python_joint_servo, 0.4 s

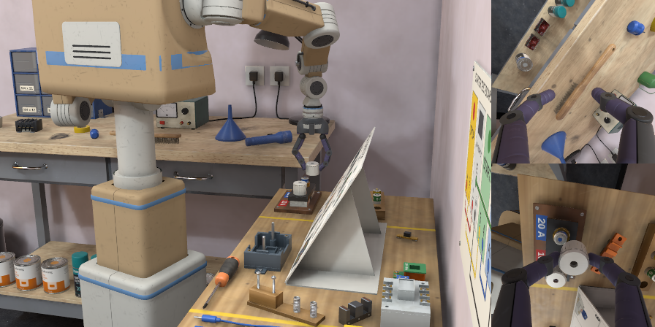R joints 80 24 -117 66 -57 3 -159, 438 -287 112, 0 0 -100, 40 -92 0, 31, tips 0 -23 145, 0 24 146. L joints -4 -3 19 133 -67 -101 -74, 345 357 220, 47 33 -82, 34 79 51, 49, tips 0 33 146, 0 -32 147. Torso joints 673. Base. Camera -1101 -1087 578, 80 54 -26, 56 -83 -2
right.servo_j([1.391, 0.423, -2.047, 1.150, -0.999, 0.060, -2.769])
right.gripper.move(0.031)
right.move_thumb(0.000, -0.023, 0.145)
right.move_index(0.000, 0.024, 0.146)
left.servo_j([-0.062, -0.057, 0.336, 2.322, -1.172, -1.770, -1.295])
left.gripper.move(0.049)
left.move_thumb(0.000, 0.033, 0.146)
left.move_index(0.000, -0.032, 0.147)
torso.move(0.673)
base.move(0.000, 0.000, 0.000)

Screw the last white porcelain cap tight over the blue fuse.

right.servo_j([1.387, 0.411, -2.044, 1.146, -1.000, 0.057, -2.760])
right.gripper.move(0.016)
right.move_thumb(0.000, 0.007, 0.131)
right.move_index(0.000, -0.021, 0.121)
left.servo_j([-0.062, -0.057, 0.337, 2.322, -1.172, -1.769, -1.296])
